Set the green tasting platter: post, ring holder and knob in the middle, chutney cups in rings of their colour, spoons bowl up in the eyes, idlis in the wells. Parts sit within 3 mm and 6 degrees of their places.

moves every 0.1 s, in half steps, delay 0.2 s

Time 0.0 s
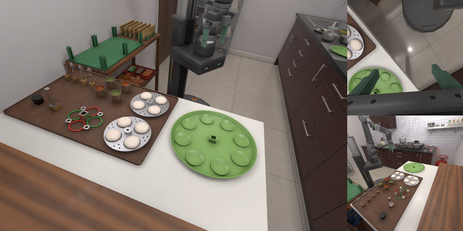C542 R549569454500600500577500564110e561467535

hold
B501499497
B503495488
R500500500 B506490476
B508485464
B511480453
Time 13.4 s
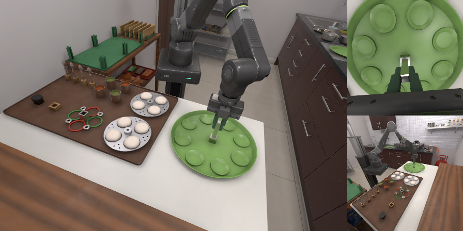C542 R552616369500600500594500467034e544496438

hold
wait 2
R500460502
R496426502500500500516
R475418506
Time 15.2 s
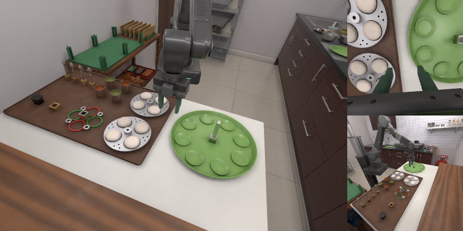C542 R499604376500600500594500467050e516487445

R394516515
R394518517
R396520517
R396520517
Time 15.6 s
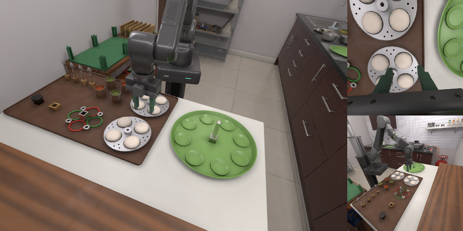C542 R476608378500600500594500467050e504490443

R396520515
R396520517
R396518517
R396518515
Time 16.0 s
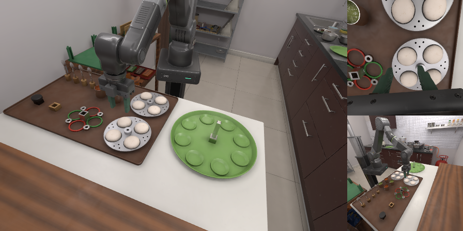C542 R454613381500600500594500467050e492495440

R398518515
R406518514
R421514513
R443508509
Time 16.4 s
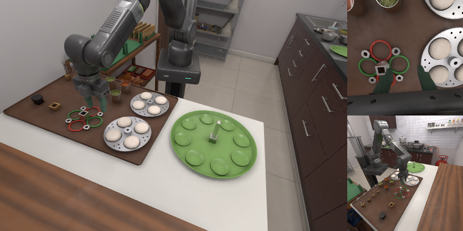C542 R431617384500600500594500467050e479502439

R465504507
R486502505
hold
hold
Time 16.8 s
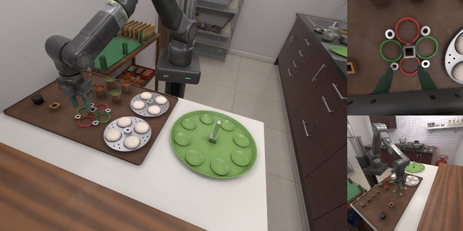C542 R420619386500600500594500467050e473506438

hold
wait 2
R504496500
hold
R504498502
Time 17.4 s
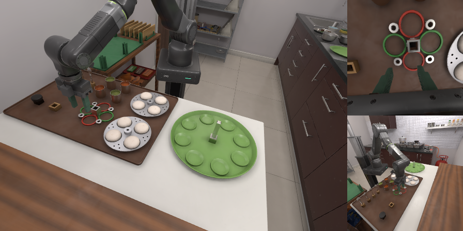C542 R420619386500600500594500467050e474506438

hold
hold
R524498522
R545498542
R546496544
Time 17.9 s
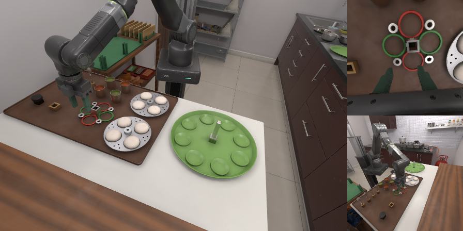C542 R420619386500600500594500467050e475504439

R535498535500502500500
R520500520
R507498509
hold
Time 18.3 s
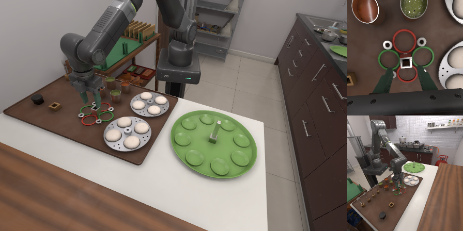C542 R429619395500600500594500466050e478499443

hold
R502524502
R500548502
R500554502
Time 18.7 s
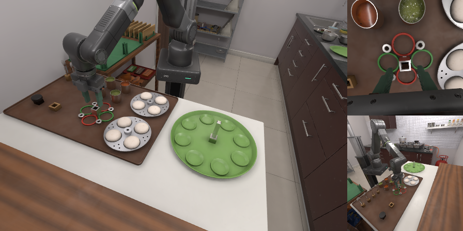C542 R429620395500600500594500466050e478499442

R502542500
R504524502
hold
hold
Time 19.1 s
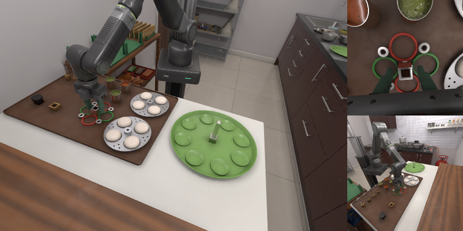C542 R429630395500600500594500466050e475504439

R500498502498500500470
hold
hold
hold
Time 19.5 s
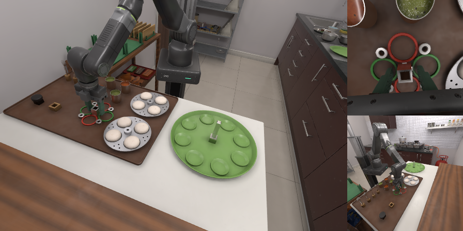C542 R429631395500600500594500466050e475504439

hold
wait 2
R502496500500500500492
hold
hold
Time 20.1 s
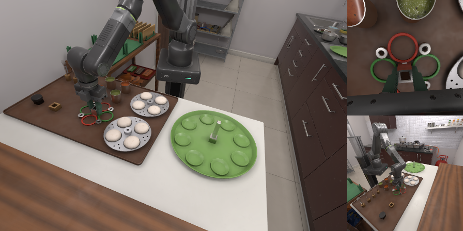C542 R429631395500600500594500466026e475504439

R502498502
R502494502
R502472500
R504448496
R525432488
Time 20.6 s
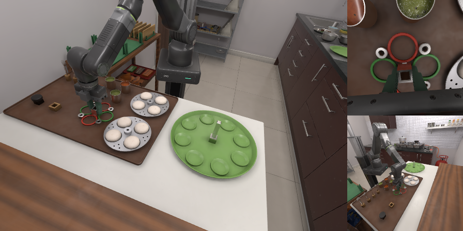C542 R429630395500600500594500466026e476503440

R554430483
R580442475
R597456472
R605468473
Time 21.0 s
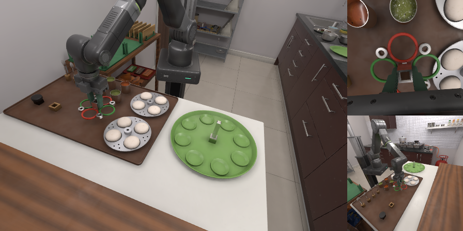C542 R436616392500600499594500466026e485495444

R605472475
R607476475
R609478475
R608480477
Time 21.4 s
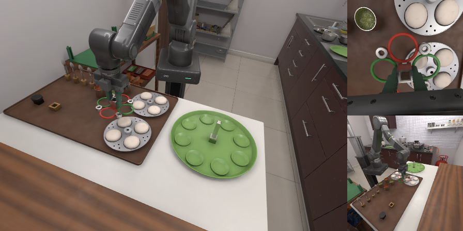C542 R458610386500600500594500466026e498489445

R606482477
R606482477
R608482479
R610484481
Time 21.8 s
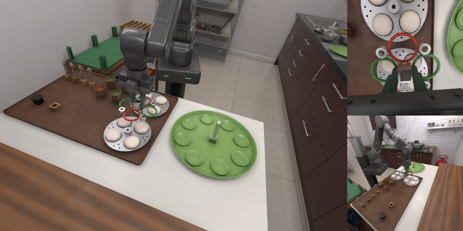C542 R482606381500600500594500466026e510487446

R610486481
R608484481
R608484483
R608484485
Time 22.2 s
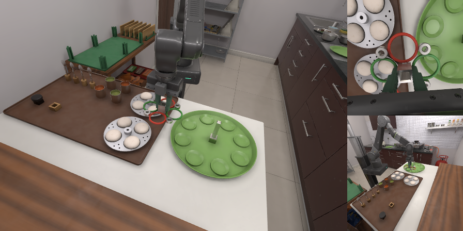C542 R505603376500600500594500466026e522486447

R608484483
R608488481
R606494481
R598500484
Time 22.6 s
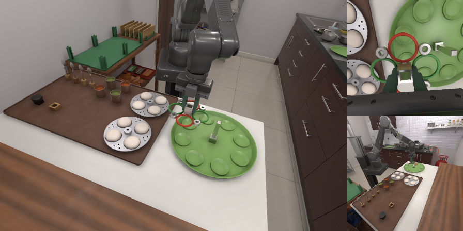C542 R529600373500600500594500466026e532486447

R583504487
R561504491
R539502495
R516500499
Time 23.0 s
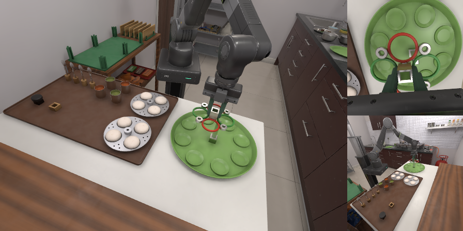C542 R549601369500600500594500466026e541489445

R504500500500498500500
hold
hold
hold
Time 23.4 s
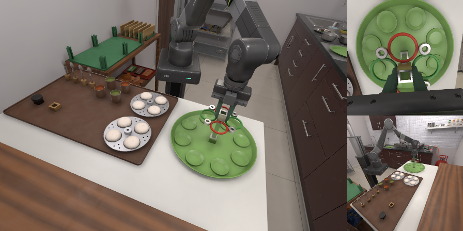C542 R552601369500600500594500467026e542490445

hold
hold
R496498504
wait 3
R498506502
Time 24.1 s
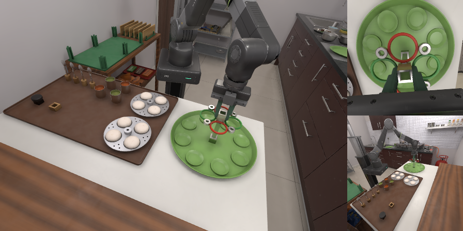C542 R552601369500600500594500467026e542490445

R498516502500502500500
R498522502
R500526502
R500540502
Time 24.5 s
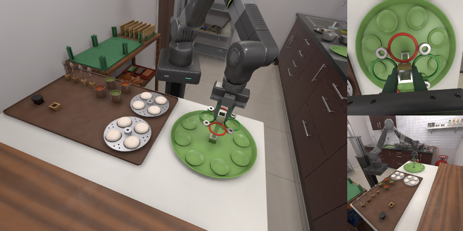C542 R552605369500600500594500466026e543491443

R500554502
R498564502
R498566502
R500554502
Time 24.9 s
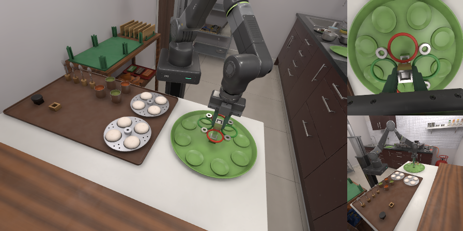C542 R552616369500600500594500466026e544496438

R500538502
R500518502
hold
hold
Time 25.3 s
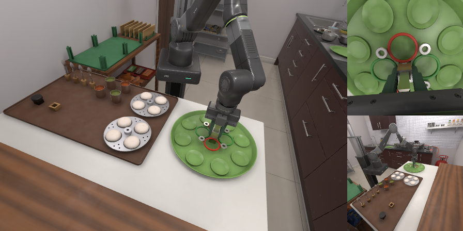C542 R552625369500600500594500466026e546501434

R498498502500500500516
hold
hold
hold
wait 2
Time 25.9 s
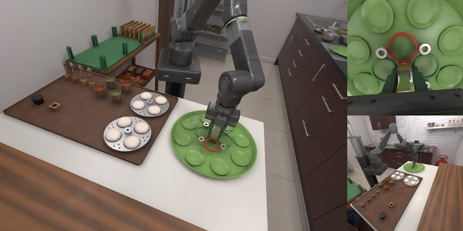C542 R552625369500600500594500466042e546501434

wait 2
R500470502
R500440502
R500412502
R494402501500500500520
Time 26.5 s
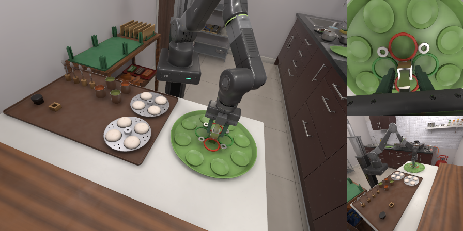C542 R552619369500600500594500466042e545497437

R475412506
R451434514500498500500
R420458521
R399476525
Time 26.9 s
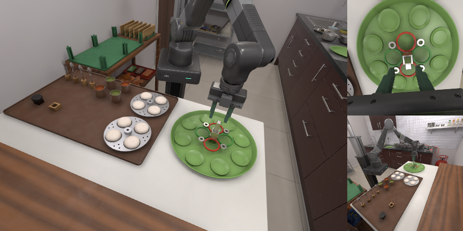C542 R547601370500600500594500467051e540489446

R389490528
R387496530500498500500
R387500530
R389504530
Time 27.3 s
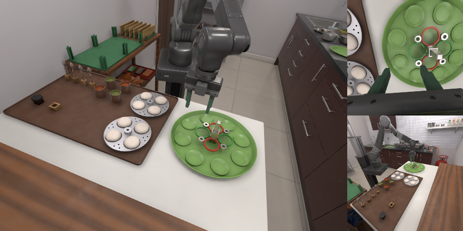C542 R524598375500600500595500468062e528484450

R389508528
R389510528500498500500
R389510528
R389512528
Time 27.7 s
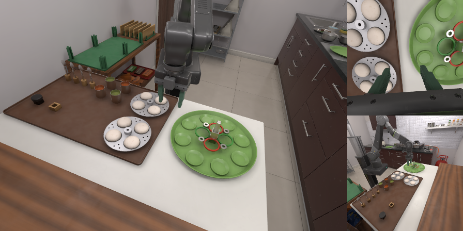C542 R500600381501600500595499469062e517483451

R391514531
R391514531500498502500
R391514529
R391514529
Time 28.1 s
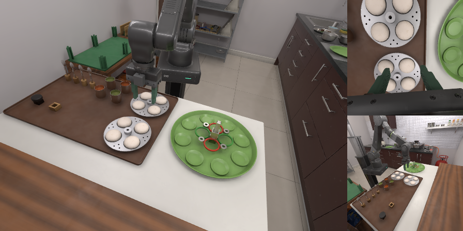C542 R473603388501600499595499470062e506484451

R391516529502498502500
R391514529
R391516529
R391514529
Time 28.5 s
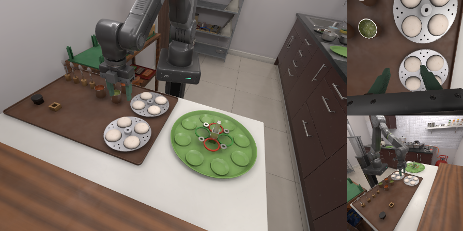C542 R452606392501600500596500471062e494488449

R391516529
R391514529500498502500
R391514529
R393514529500498500500
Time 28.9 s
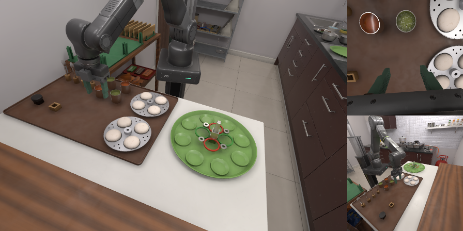C542 R428610398500600500596500471062e480493448

R393514527
R391512527
R391512529498498502500
R391514529
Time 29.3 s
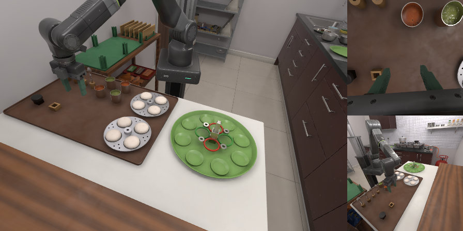C542 R404613403501600500596499472062e465502449

R391514529
R393514529
R401512528500498502500
R416510523
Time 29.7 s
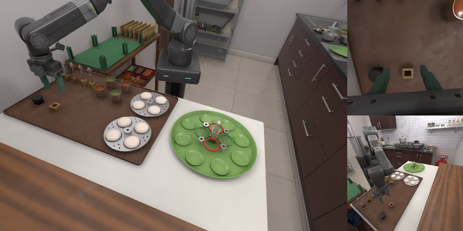C542 R380617409501600500596499473062e451514450

R438506517
R461502511
R481500506
hold
